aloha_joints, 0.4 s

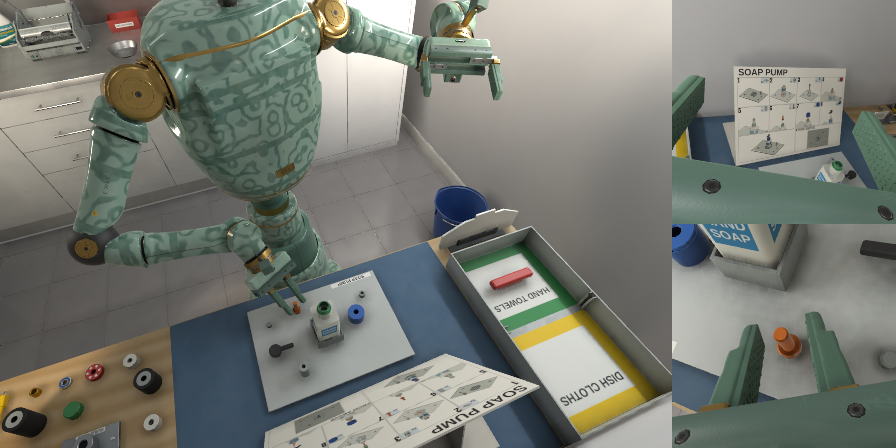R joints 24 48 -67 119 13 -71 -89, 412 -181 897, 71 12 -70, 16 -99 -1, 32. L joints 42 57 -14 127 -117 54 -7, 486 196 1335, 70 -70 -15, -70 -71 4, 110. Torso joints 433. Base. Camera 796 -340 1670, -51 39 -77, 64 77 -3
[0.725, 0.998, -0.246, 2.216, -2.038, 0.942, -0.116, 1.00, 0.418, 0.836, -1.174, 2.081, 0.235, -1.247, -1.552, 0.29, 0.433, 0.000, 0.000, 0.000]

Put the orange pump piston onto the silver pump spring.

[0.725, 0.998, -0.246, 2.216, -2.037, 0.942, -0.116, 1.00, 0.420, 0.834, -1.174, 2.082, 0.240, -1.255, -1.554, 0.07, 0.433, 0.000, 0.000, 0.000]
